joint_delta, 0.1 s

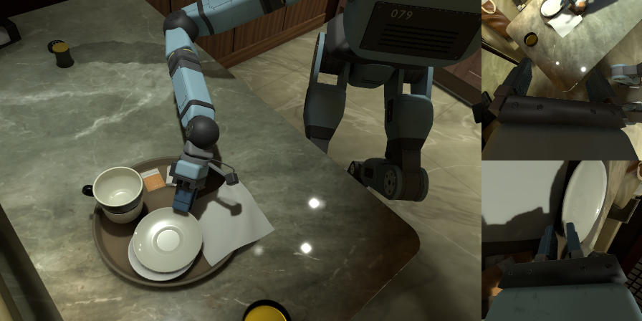R joints 20 64 -27 100 -143 54 -47, 634 -563 45, 69 -15 -71, 69 -17 71, 19. L joints 59 21 -38 109 82 -75 143, 564 14 344, 14 -85 -51, -93 7 -37, 94. Torso joints 186. Camera 1139 -443 844, -63 0 -77, -9 99 8

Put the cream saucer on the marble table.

R519484492474501498481500
